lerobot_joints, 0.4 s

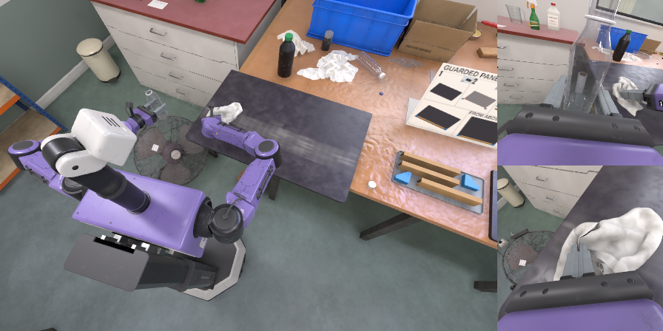R joints 83 18 73 87 17 51 63, 631 50 855, 71 34 -61, 43 -90 0, 3. L joints 86 85 69 124 -49 31 114, 567 283 964, 94 -31 -14, -31 -95 0, 50. Torso joints 719. Base. Camera -50 -372 1823, 42 15 -90, 27 -96 -4
{"right_j1.pos": 83.5, "right_j2.pos": 17.9, "right_j3.pos": 73.3, "right_j4.pos": 86.7, "right_j5.pos": 16.9, "right_j6.pos": 50.7, "right_j7.pos": 63.5, "right_grip.pos": 3, "left_j1.pos": 85.5, "left_j2.pos": 84.8, "left_j3.pos": 68.7, "left_j4.pos": 123.7, "left_j5.pos": -49.2, "left_j6.pos": 30.5, "left_j7.pos": 114.2, "left_grip.pos": 53, "t1.pos": 718.7, "forward.pos": 0.0, "left.pos": 0.0, "turn_left.pos": 0.0}

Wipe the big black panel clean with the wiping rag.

{"right_j1.pos": 80.1, "right_j2.pos": 7.0, "right_j3.pos": 74.9, "right_j4.pos": 70.2, "right_j5.pos": 21.0, "right_j6.pos": 41.8, "right_j7.pos": 60.8, "right_grip.pos": 0, "left_j1.pos": 85.5, "left_j2.pos": 84.4, "left_j3.pos": 68.7, "left_j4.pos": 123.3, "left_j5.pos": -49.2, "left_j6.pos": 30.3, "left_j7.pos": 114.4, "left_grip.pos": 47, "t1.pos": 718.3, "forward.pos": 0.0, "left.pos": 0.0, "turn_left.pos": 0.0}
